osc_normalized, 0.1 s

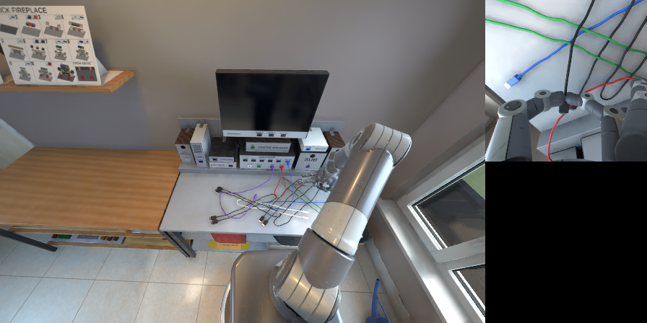R 564 -352 61, 7 -3 -100, 59 80 2, 0, tips 0 -14 158, 30 117 164, 0 8 160, -30 116 164. Base. Camera 20 153 921, 68 -3 -74, -4 -100 0

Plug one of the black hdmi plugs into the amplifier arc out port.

[-0.024, 0.045, 0.137, -0.001, 0.001, 0.058, 1.00, 0.000, 0.000, 0.000, 0.000, 0.000, 0.000, 0.000, 0.000, 0.000, 0.000, 0.000, 0.000, 0.000, 0.000, 0.000]
